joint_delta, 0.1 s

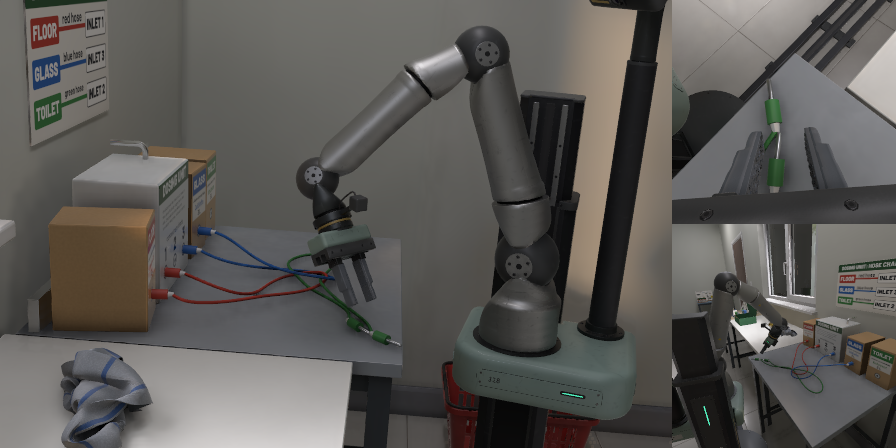R joints 99 14 32 124 22 68 -139, 239 -258 73, 28 50 -82, 87 -49 0, 34. Torso joints 333. Base. Camera 1587 113 615, -91 -29 -28, -31 95 6

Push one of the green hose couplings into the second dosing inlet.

R497496505515488502475500 B500500500
